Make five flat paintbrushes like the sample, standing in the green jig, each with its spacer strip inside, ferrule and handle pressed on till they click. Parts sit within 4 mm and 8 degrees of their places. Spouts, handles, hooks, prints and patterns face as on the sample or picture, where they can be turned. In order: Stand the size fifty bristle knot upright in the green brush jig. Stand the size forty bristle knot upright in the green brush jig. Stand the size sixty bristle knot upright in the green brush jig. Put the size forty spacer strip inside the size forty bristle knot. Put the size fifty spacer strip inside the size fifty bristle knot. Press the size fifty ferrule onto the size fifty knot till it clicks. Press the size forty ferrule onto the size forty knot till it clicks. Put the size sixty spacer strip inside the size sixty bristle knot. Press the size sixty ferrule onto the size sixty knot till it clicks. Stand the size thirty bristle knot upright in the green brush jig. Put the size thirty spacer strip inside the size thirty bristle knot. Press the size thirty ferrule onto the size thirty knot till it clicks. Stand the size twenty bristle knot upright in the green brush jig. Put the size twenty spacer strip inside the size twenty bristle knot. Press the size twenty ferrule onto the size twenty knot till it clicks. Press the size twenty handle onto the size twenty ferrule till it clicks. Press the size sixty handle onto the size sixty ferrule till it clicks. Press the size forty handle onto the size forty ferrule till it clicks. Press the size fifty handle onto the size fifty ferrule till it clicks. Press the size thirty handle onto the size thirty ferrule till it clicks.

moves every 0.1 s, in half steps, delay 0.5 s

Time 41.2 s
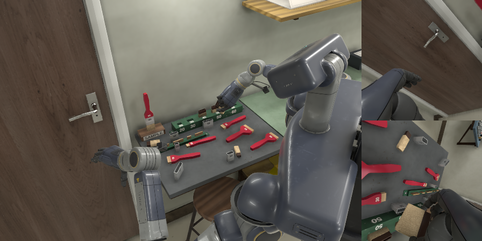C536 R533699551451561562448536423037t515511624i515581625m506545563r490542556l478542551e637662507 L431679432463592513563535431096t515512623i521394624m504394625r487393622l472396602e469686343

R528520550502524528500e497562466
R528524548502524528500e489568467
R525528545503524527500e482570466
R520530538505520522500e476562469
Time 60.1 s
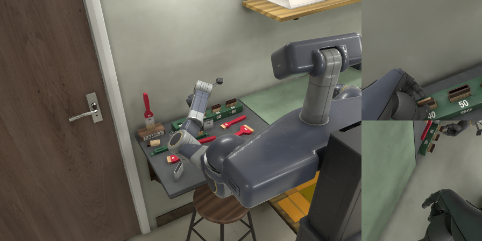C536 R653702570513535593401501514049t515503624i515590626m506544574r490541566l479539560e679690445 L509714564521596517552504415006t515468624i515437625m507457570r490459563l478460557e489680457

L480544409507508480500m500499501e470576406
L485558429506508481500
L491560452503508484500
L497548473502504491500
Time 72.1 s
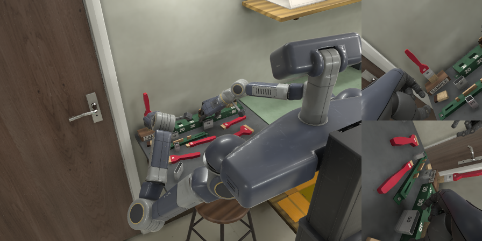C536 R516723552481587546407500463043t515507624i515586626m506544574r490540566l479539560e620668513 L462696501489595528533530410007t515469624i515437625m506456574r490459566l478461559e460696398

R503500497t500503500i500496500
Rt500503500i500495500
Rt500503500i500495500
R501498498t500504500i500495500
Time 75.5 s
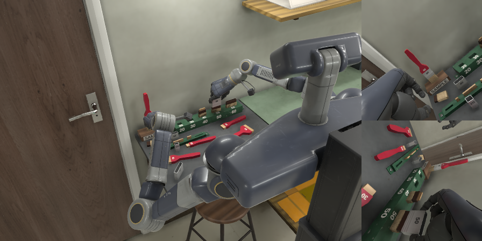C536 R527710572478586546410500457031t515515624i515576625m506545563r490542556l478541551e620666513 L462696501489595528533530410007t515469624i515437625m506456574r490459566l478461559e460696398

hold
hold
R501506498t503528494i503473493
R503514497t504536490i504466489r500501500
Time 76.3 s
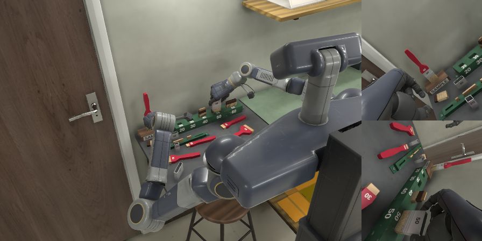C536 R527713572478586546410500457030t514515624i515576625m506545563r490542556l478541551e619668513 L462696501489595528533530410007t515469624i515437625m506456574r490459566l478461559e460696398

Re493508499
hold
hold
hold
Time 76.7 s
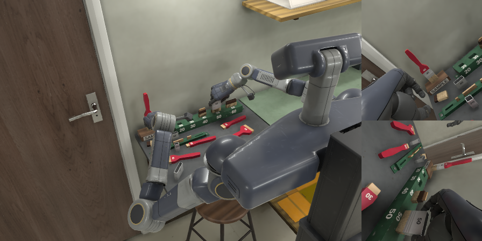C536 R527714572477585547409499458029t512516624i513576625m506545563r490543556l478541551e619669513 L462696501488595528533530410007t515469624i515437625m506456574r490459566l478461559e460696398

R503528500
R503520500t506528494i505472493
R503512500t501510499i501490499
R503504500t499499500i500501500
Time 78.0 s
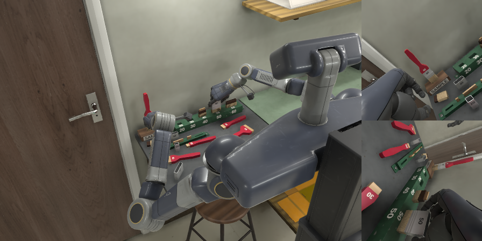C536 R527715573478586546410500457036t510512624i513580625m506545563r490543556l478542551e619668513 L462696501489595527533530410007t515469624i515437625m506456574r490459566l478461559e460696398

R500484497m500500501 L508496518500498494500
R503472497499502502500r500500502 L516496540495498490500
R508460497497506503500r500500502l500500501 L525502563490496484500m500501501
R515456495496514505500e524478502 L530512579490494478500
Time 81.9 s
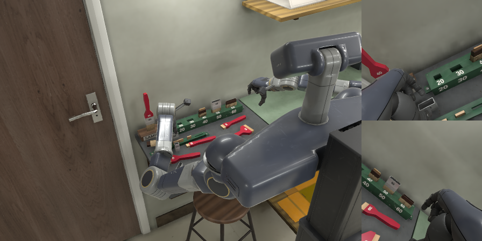C536 R569696553486595526451470582043t515507624i514586625m506543574r490540566l479539559e666660494 L475720532523597512546500411015t515475624i515432625m506457575r490459566l478461559e466692427

L498522496
L500524497
L498522499t500497500i500503500
L498514499t500496500i500504500
L500508497i500504500
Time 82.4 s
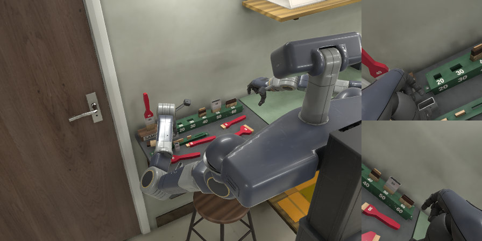C536 R569696553486595526451470582043t515507624i514586625m506543574r490540566l479539559e666660495 L474721532523597512546500411015t515475624i515432625m506457575r490459566l478461559e466693427

Lt500497500i500504500
Lt500497500i500504500
Li500504500
Lt499497500i500505500
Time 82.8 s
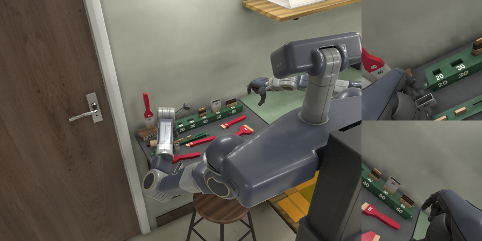C536 R569696553486595526451470582043t515507624i514586625m506543574r490540566l479539559e666660495 L474726532523597511546499411014t515474624i515433625m506457575r490459566l478461559e468695426

Lt499497500i500505500
Lt500501500i500501500
Lt501496499i501505498m500500499r500500499l501500499
L501492498t501491497i501508496m500500497r500500497l501500497
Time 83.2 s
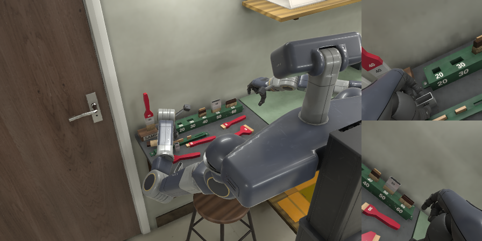C536 R569696553486595526451470582043t515507624i514586625m506543574r490540566l479539559e666660495 L474727532523597511546499411007t515470624i516438625m506457575r490459566l478461559e468695426

L501480498t501490497i501508497
L506460502m500500497r500500497l501500497
L512442508t501492498m500500497r500500497l501499497
L524432521500502500500m500500497
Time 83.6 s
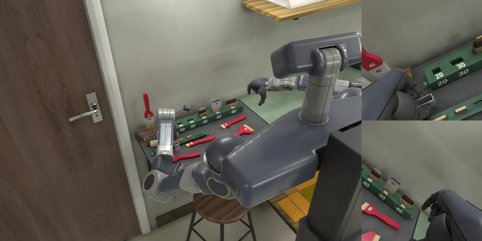C536 R569696553486595526451470582043t515507624i514586625m506543574r490540566l479539559e666660495 L474727532523597511546499411005t515469624i516441626m506457575r490459566l478461559e468695426

L539430534m500500497r500500497l500500498e499454550
R501500498 L553438546500502500500m500500497l500500498e509450560
L561446555i501507498m500500497r500499497e523452565
L567458560502502501500
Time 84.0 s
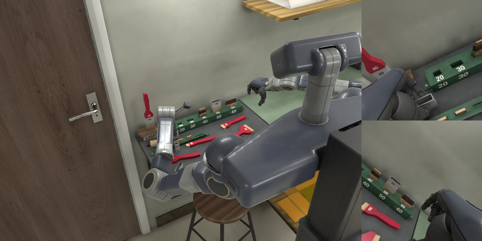C536 R569696553486595526451470582043t515507624i514586625m506543574r490540566l479539559e666660495 L474723532523597511546499411003t515468624i516442625m506457572r490460563l479461556e467694427

L570470563m500500497l500499499
L571482564501502498500
L570492563m500499498r499499499l500499499
R500498497 L559504554
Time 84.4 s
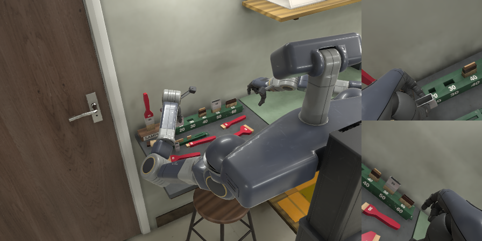C536 R569696553486595526451470582043t515507624i514586625m506543574r490540566l479539559e666661495 L482708540523597511545499411003t515468624i516442625m507456568r490460559l479461553e468684437

L547514540502500501500
L527516523
L509512508
L500506500
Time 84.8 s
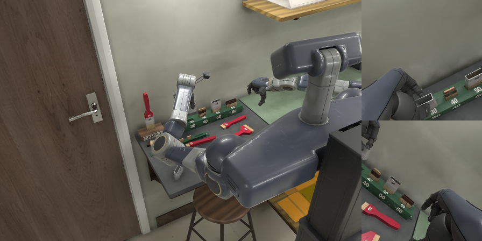C536 R570696553486595526451470582043t515507624i514586625m506543574r490540566l479539559e666660495 L498701554523597511544499410003t515468624i516442625m507456564r490459557l479460552e478676452

L500502497
hold
hold
hold
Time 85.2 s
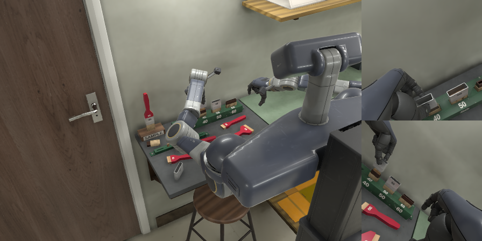C536 R570696553486595526451470582043t515507624i514586625m506543574r490540566l479539559e666660495 L509704564523597511543499410004t515468624i516441625m507455564r490458557l478459551e489672460

hold
L497498495
hold
hold
hold
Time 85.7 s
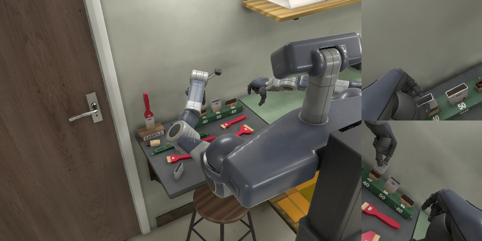C536 R570696553486595526451470582043t515507624i514586625m506543574r490540566l479539559e666660494 L509705565523597511544500410004t515468624i516441625m507455564r490458557l478459551e489672460

L497500497502498501500e497494500
L497504497502494501500
L497510497
L498518496
L498516496
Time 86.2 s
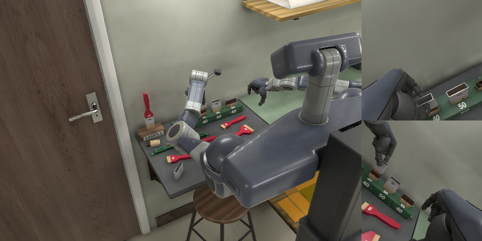C536 R570696553486595526451470582043t515507624i514586625m506543574r490540566l479539559e666660494 L509705565523597511544500410004t515468624i516441625m507455564r490458557l478459551e489672460

L498512496
L498512499
L498514499
L500514497
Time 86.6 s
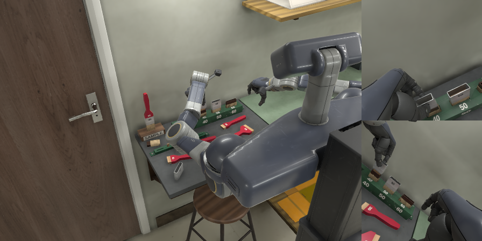C536 R570696553486595526451470582043t515507624i514586625m506543574r490540566l479539559e666660494 L508706565522597512546501411004t515468624i516441625m507455564r490458557l478459551e488672459

L501512496
L501508496
L498502496
hold
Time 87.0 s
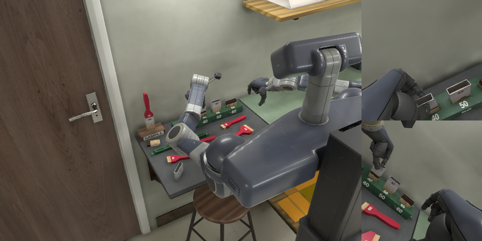C536 R570696553486595526451470582043t515507624i514586625m506543574r490540566l479539559e666660494 L508710565522597512546501411004t515468624i516441625m507455564r490458557l478459551e489674459

hold
L500508497t502490497i502511496r500499500
L500514497t503479493i504520492m500500501r500500501l500500501
L498526496t504469486i506530484
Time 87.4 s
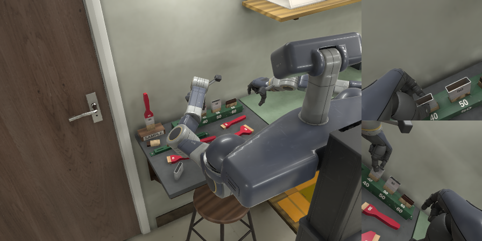C536 R570696553486595526451470582043t515507624i514586625m506543574r490540566l479539559e666660494 L508713565522597512546501411004t515468624i516442625m507455564r490458557l478459551e489675459

L498538496t503468485i505531483m499500500r500499500l500499500
L498542496t502469486i504531483m500500499r500499499
L498546496
Lr500500499l500500499
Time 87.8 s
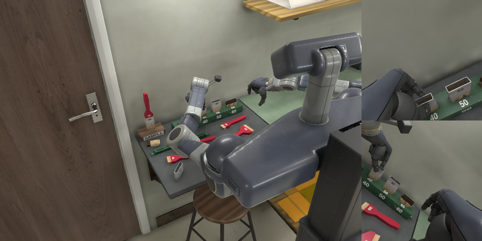C536 R570696553486595526451470582043t515507624i514586625m506543574r490540566l479539559e666660495 L508713565522597513546501411003t516467624i516442625m507455564r490458557l478459551e489675459

hold
hold
L497534495
L497524495t502476491i504524489
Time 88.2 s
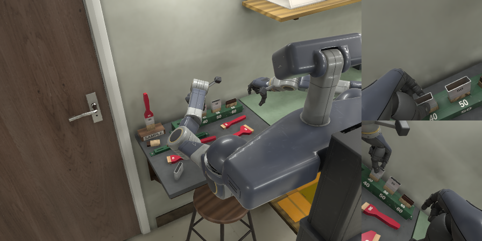C536 R570696552486595527451470582043t515507624i514586625m506543574r490540566l479539559e665660495 L508714565523596515546503411002t516466623i516443625m506455564r490457557l478458552e489676458

L498514496t500492497i501509497
L500504494t500501500i499499500
L500504494t500502500i499498500
Lt500502500i500498500
L500500494
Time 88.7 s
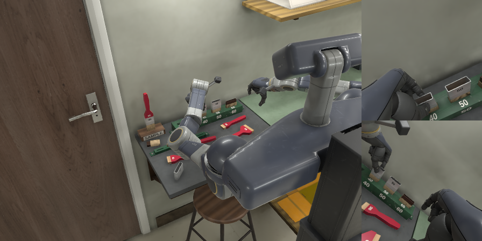C536 R570696552486595526451470582043t515507624i514586625m506543574r490540566l479539559e665661495 L508714565523596514546502411002t516466623i516443625m507455563r490457556l478458551e489677458

Li500499500
hold
hold
Rt500509500i500491500 L498490499t500504500i499494500m500501503r500502502l500501501
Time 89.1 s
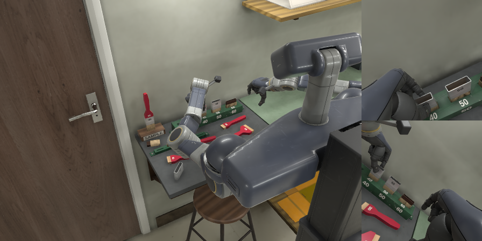C536 R570696553486595526451470582043t515507624i514586625m506543574r490540566l479539559e665661495 L508714565523597512546501411006t516469623i516440625m507455563r490457556l478458551e489676459

Rt500513500i500488500 L498478496t499505501m500500504r500503504l501502505
Rt500512500i500488500 L492462488502500501500i499494500m500501504r500501506l501501504e486486498
Rt500509500i500488500 L483450477502498504500m499501507r500500504l501502504e472482492
Rt501508500i501488500 L468448457502498507500r500500502l501502503
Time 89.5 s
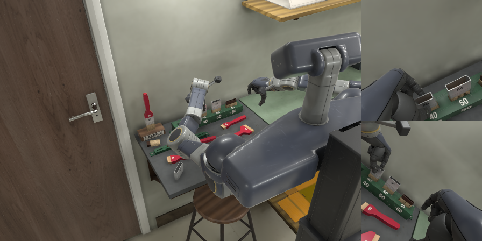C536 R570696553486595526451470582043t515507624i514586625m506543574r490540566l479539559e666660494 L508714565522597512546501411007t516470623i516439625m507455563r490457556l478458551e489676458

Rt500508500i500495500 L456452438501498508500m500500505r500500502l501501503
Ri500497500 L446460427502496510500r500500502
R497498497t500506499i501490498r500500499 L440466422504496511500r500500502
R487498494499500502500t500501500i500497500r499500500 L439472418502496513500r500500502l500500501e445516442
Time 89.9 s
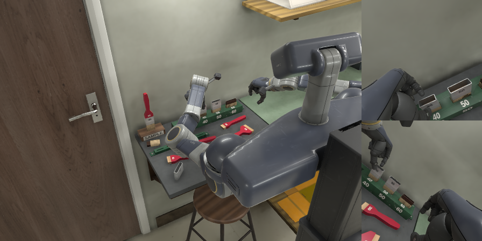C536 R570696553486595526451470582024t515520624i515574625m506543574r490540566l479539559e666660494 L507708563521597513546502411014t515474624i515433625m507456568r490460561l478460555e488675458

R471496488496500502500t501503500i501495499 L439478418501496511500r500500502e449512440
R443494480494502500500t501514496i502488495m500501498r500500498l500501498 L439482418501498511500e453512438
R422494475492502501500t500501500i500499500m500500501r501500500l500501500 L437484417501498511500e457514434
R410496470490502502500t500505499i500496499m500500499r500500499l500500499e422492551 L434488417501496511500e462516431
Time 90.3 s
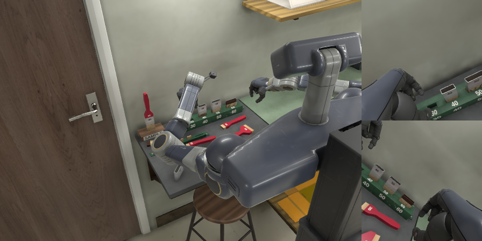C536 R569696553486595526451470582011t515528624i515565625m506543574r490540566l479539559e666660494 L497698550514598516548507413015t515475624i515431625m507457574r490460564l479461558e476675451

R404498468489502504500t499493502i498510503m500500501r500500501l500500501e414494548 L437490417502496513500e468518427
R404500468489500504500i499507502m500500501l500500501e408498542 L440492417502496513500e473518424
R404502468489500504500r500500501e406500535 L439492418501496511500e480518425
R405506469489502504500e406502527 L439492418501496511500e484518420
